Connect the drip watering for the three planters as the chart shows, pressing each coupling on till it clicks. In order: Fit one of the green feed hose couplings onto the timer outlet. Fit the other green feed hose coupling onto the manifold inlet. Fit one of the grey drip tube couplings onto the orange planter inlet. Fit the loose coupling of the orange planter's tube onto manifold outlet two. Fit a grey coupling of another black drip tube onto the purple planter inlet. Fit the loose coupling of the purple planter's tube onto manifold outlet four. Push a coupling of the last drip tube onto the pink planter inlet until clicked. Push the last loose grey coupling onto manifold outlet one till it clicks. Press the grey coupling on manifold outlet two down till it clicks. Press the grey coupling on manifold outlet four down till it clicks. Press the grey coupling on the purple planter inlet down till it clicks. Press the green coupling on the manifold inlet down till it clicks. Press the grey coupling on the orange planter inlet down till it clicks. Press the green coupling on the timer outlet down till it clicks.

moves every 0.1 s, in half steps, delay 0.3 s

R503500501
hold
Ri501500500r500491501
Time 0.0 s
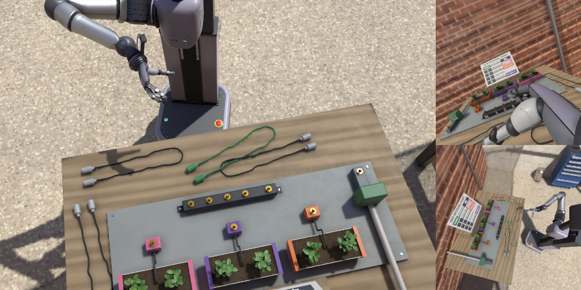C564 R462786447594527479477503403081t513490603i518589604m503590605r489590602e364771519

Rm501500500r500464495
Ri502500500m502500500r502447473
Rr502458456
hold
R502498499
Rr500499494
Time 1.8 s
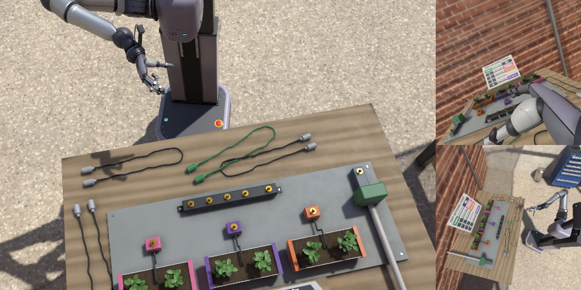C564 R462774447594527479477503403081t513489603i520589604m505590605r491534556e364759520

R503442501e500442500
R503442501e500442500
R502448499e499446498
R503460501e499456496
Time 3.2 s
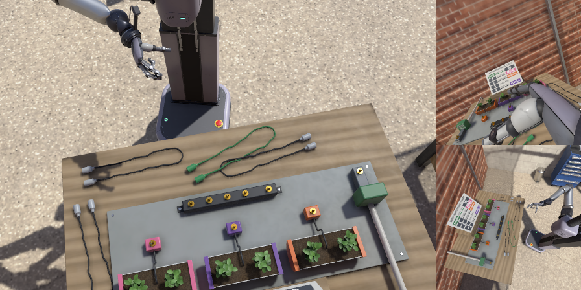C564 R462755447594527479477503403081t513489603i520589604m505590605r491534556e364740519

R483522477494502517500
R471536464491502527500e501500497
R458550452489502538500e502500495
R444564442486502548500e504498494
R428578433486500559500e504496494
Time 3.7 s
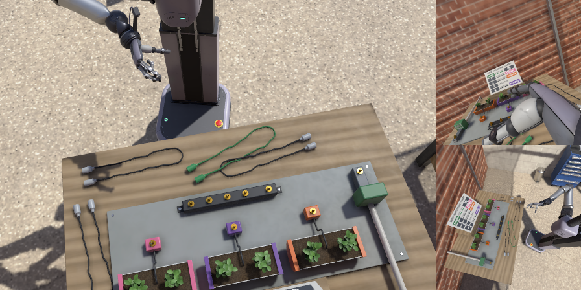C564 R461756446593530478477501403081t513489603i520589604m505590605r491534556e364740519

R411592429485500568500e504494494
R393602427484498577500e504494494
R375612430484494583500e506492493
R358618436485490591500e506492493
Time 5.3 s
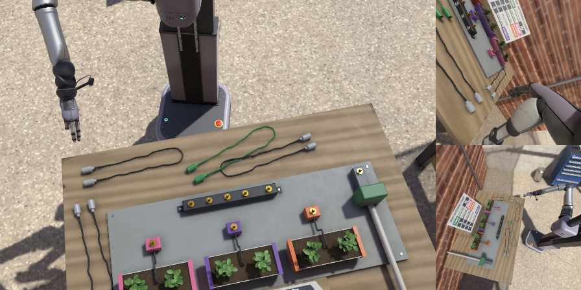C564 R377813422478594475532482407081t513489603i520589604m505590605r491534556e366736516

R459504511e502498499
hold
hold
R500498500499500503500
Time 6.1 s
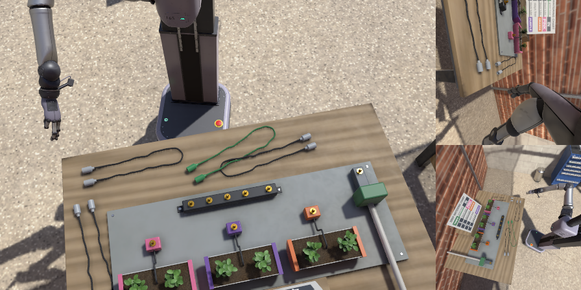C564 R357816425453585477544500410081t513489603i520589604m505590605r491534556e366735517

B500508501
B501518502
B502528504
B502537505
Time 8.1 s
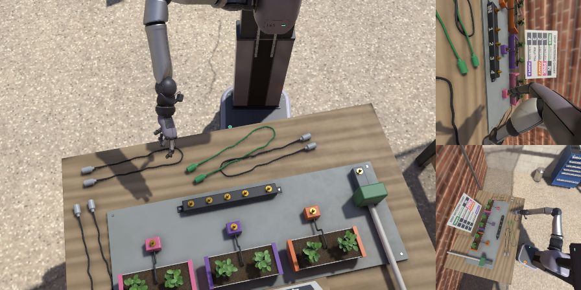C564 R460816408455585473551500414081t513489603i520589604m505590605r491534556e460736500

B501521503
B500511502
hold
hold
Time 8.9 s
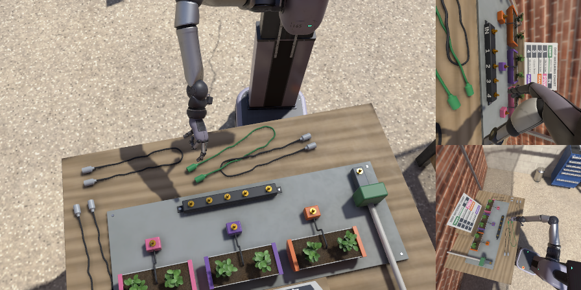C564 R482816405455585472553499415081t513489603i520589604m505590605r491534556e481736498

R502544499t500512501i500485501m500488500e489538489
R499576498m500488500e485562482
R500596496t500512500i500489500m500488500e485576478
R500608496t500511500i500489500m500488500e484590480
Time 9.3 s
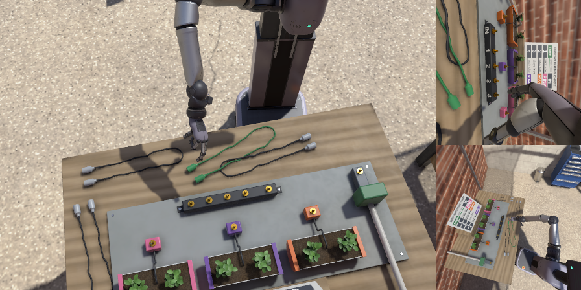C564 R482816405455585472553500415081t513490604i520587605m505589605r491534556e481737498

R501610497t500513500i500490500m500488500e487592483
R500600500t500506500i500496500m500495500e492588484
R499584503t500504500i500497500m500495500e495572491
R499556503t500499500i500499500m500499500
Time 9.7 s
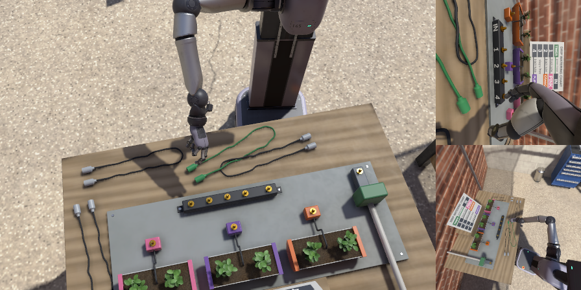C564 R482829404455585472553500415054t513505604i520570606m505573605r491534556e479747495

Rt501512499i500493499m500493499r500500499
Rt500503500i500499500m500498500r501500500
Rt500511498i500495499m500494498r500500499
R503500501t499497500i500503500m500502500r500500501
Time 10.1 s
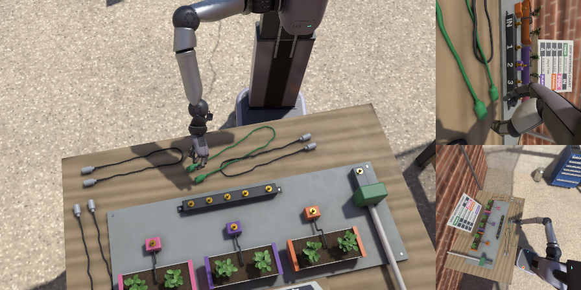C564 R482843404455585472553500415040t513512605i520564606m505565605r491534556e478758492

hold
Rm500503501
R503502501
R500518500
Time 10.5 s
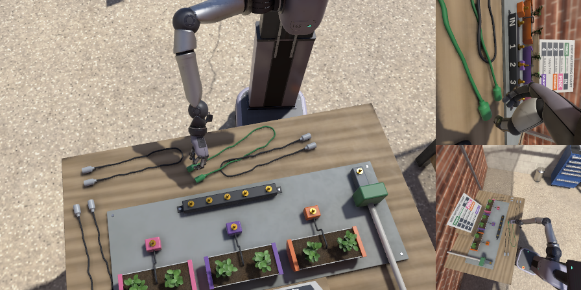C564 R481845404455585472553500415027t513521604i520560605m505561604r492534555e478760492

R496536500502498499500
R493552498
R492556497502496499500
R496548500
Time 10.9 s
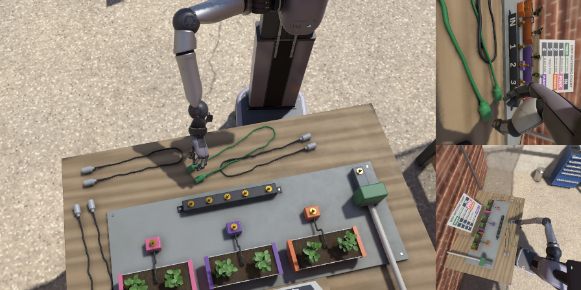C564 R482845404455585472553500415036t512516604i520564605m505564605r492534556e478760492

R498532501
R501518502
hold
hold
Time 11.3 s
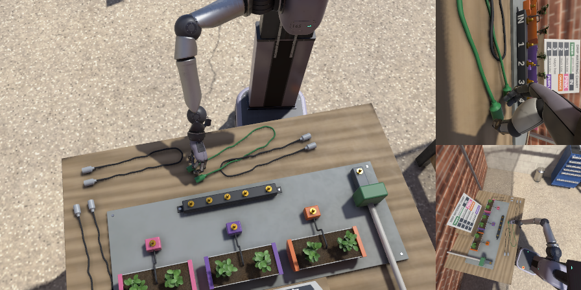C564 R480853404456585472554500416036t512515604i520564605m505564605r492534556e479765490

Rt500504500i500497500m500496500
Rt500505500i500496500m500495500
Rm500495500
Rt500504500i501496500m500495500
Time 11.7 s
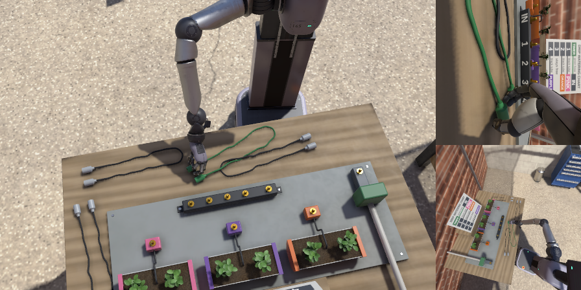C564 R480856404456585472554500416036t512515604i520563605m505564605r492534556e479767490

Rt500504500i501496500m500495500
Ri500496500m500495500
Rt500504500i500495500m500495500
Rt500499500i500495500m500497500
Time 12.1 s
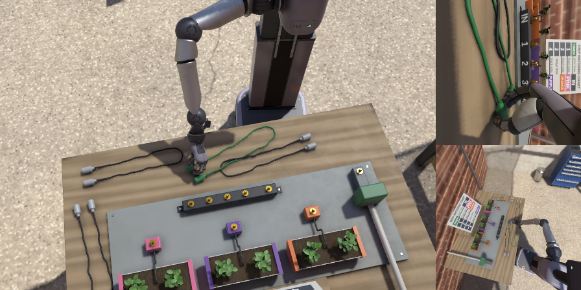C564 R480856404456585472554500416026t512520604i519561605m505558605r492534556e479767490

Ri500495500m500501500
Ri500495500
Ri500495500
Ri500494500
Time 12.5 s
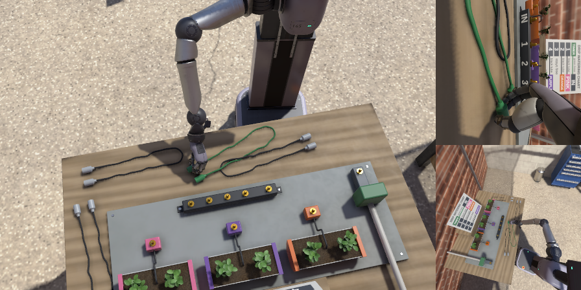C564 R480855404456585472554500416020t512522605i520557605m505554606r492534556e479767490

Rt500501500i500497500m500499500
Rt501509498i500496498m500496498r500500499
Rt502517496i499493497m500492497r500500497
Rt502521493i499490496m500491496
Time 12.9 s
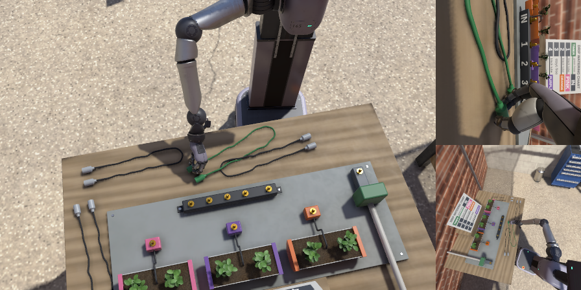C564 R480855404456585471554500416021t512521604i520553606m505555606r492534556e479767490

Rt502519494i499489496r500500497
Rm499491497r500500498
Rr500500498
Rr500500498
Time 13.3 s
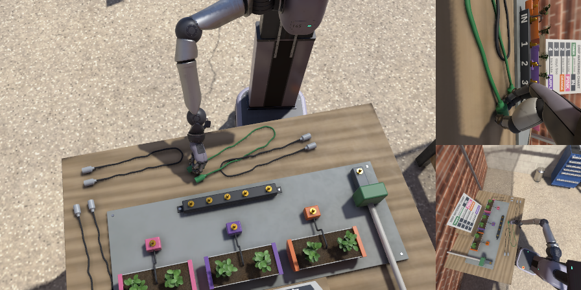C564 R480855404456585472554500416016t513524604i520553605m505553605r492534554e479767490

hold
Rr500500498
hold
Rr500501498
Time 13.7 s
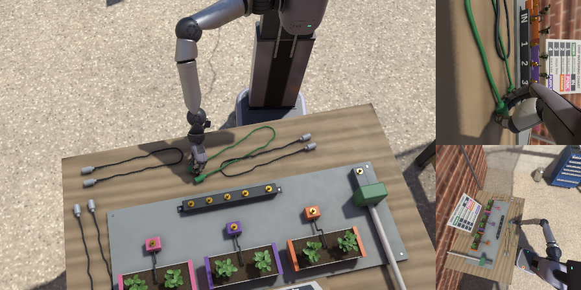C564 R480855404456585472554500416016t512524604i520552605m505552605r492534550e479767490

hold
Re498508505
R501492502501502497500
R501468502500504494500r500501499
R501436502498510488500i498490497m500492497
R503402501492516479500t501513496i498493498m500494498r500501499
R504380505491524469500r500501499e477442552
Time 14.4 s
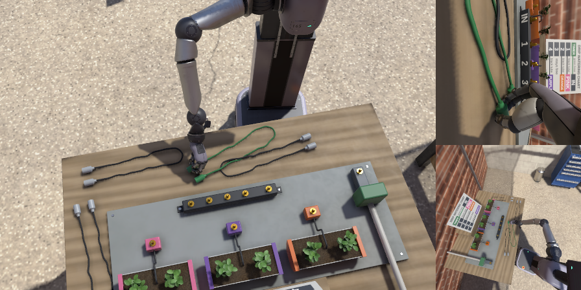C564 R480855404456585472554500416016t512524604i520552605m505552605r492535548e479768490

R505368509488528462500e475444563
R508364510487530460500e475454569
R511362511486532458500e476468573
R512362510486532458500e477490579
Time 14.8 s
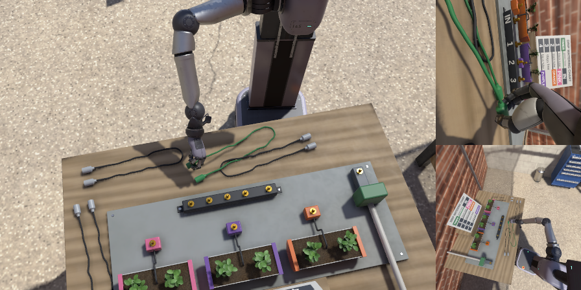C564 R480844404462588472548493413016t512523604i520552605m505552605r492536547e477761494

R515362511486532458500e477524579
R518362513486530458500
R518362513486530458500
R518362513486530458500
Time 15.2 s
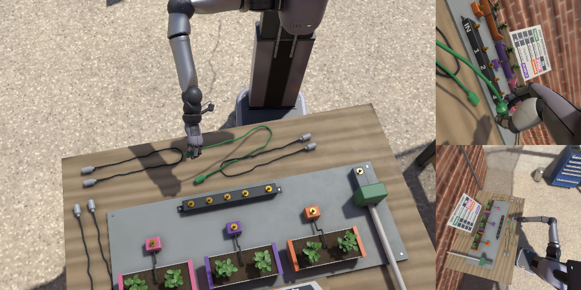C564 R481824405476593471530479407016t512523604i520552605m505552605r492536547e473755505

R518364513486530458500t502515495i499491497
R516364513486530458500t502517495i499490497m500493497e496528523
R516364515486532458500t502519494m500492496
R515364516486532458500i498490497m500491496
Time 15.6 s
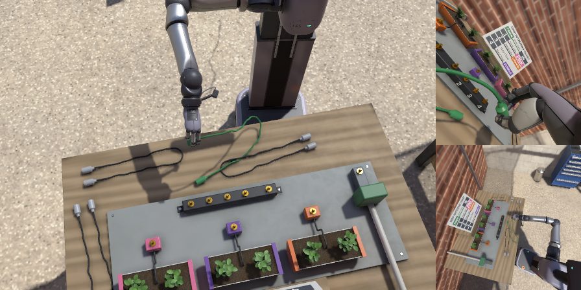C564 R484804407492594467509467406016t512523604i520552605m505552605r492536547e470763516

R516364515486532458500
R516364515486532458500m499492497
R516364515486532458500
R519364516486532458500
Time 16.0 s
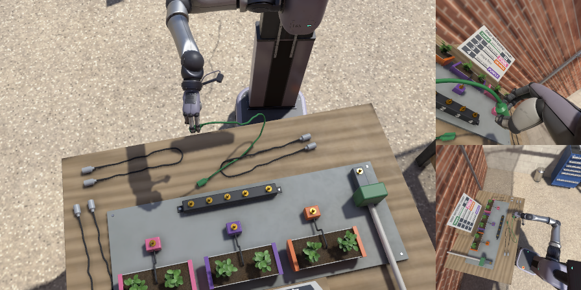C564 R487783409506592460486461409016t512523604i520552605m506552605r492536547e470766519

R519364516486530458500
R519366516486530458500
R518366514486532458500e503452486
R518366514486532458500e506450483
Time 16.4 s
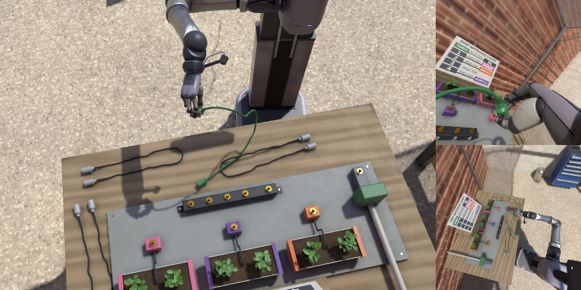C564 R489763411519586452463461416016t511523604i519552606m505552605r492536547e470763518

R518366514486532458500e510444477
R520366514486532458500t504520494e512442476
R520366514486532458500
R518366514486532458500
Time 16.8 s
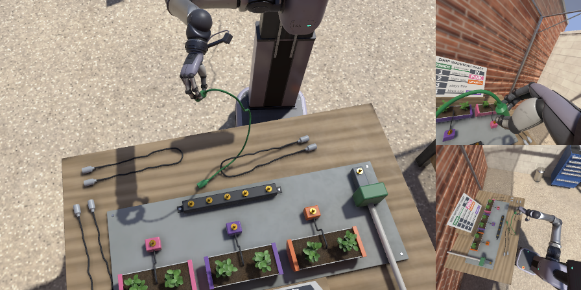C564 R492743413528577442442466426016t511523604i519551606m505552605r492536547e471756516

R518366514484532459500e525432471
R516366513484530459500
R515368511484530459500
R514374510487530460500
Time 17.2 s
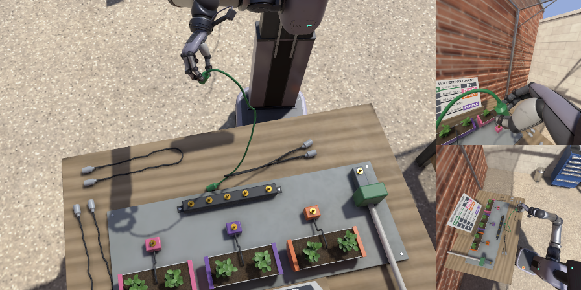C564 R494723414533566433424476439016t512524604i519552606m505552605r492536547e473747512

R514386508488526464500
R511408507489522472500
R506438504493514481500
hold
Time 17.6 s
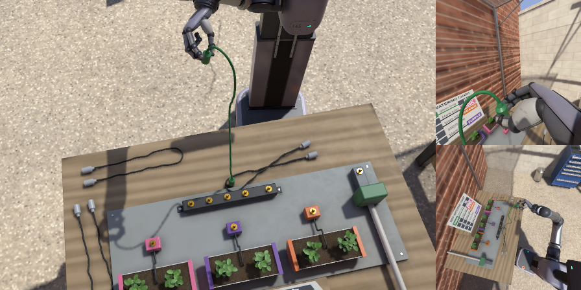C564 R496702416534553423412490454016t512524604i519552606m505552605r492536547e478736508

hold
hold
hold
hold
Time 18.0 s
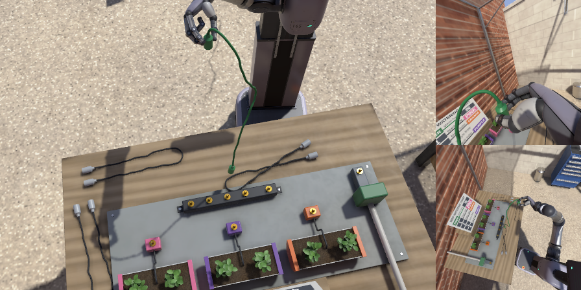C564 R497691416533546418407500462016t512524604i519552606m505552605r492536547e482728506

hold
R504498500
R504498500
hold
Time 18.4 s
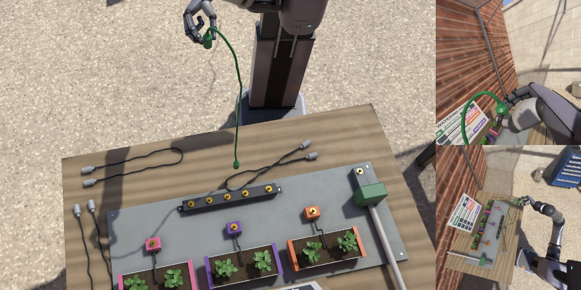C564 R497690416533545417407500463016t512524604i519552606m505552605r492536547e482728506

R505498502
hold
hold
hold
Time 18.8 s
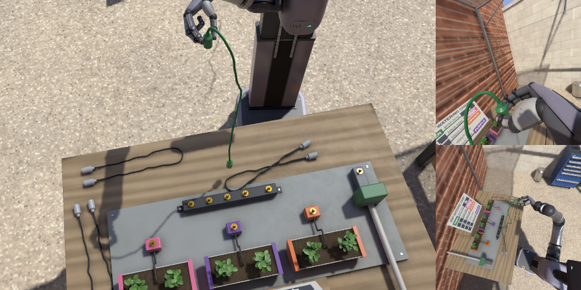C564 R497690416533545417407500463016t512524604i519552606m505552605r492536547e483728506

hold
hold
hold
hold
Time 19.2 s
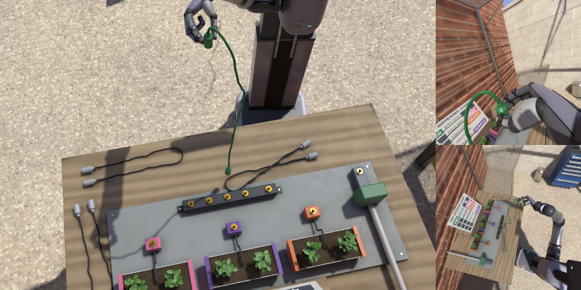C564 R497690416533546417407500463016t512524604i519552606m505552605r492536547e483728506

hold
hold
hold
hold
